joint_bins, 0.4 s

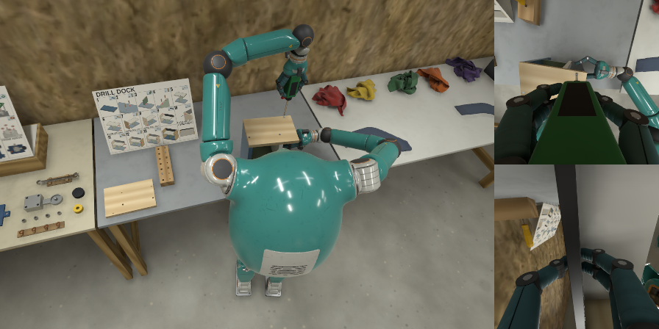R joints 54 55 -75 90 0 54 -32, 387 -34 134, -15 99 2, -99 -15 2, 9, tips 0 -14 145, 12 11 145, -12 12 145. L joints 131 36 -82 80 -54 97 -2, 388 -31 421, 0 0 -100, 26 -97 0, 35, tips 0 26 144, 12 -26 146, -12 -25 146. Torso joints 486. Base. Camera -552 215 1235, 58 -7 -81, -3 -100 7

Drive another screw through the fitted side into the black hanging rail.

128 128 128 128 128 128 128 0 128 128 128 128 128 128 128 128 128 125 129 127 133 126 124 130 41 128 128 128 128 128 128 128 128 128 128 128 128 128
